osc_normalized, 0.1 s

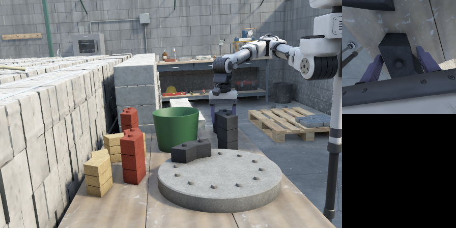R 589 -36 72, 0 0 -100, 100 -5 0, 72. Base. Camera 558 1240 389, 19 -96 -22, -98 -18 -5

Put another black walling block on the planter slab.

[0.000, -0.001, -0.014, 0.000, 0.000, 0.000, 0.33, 0.000, 0.000, 0.000]
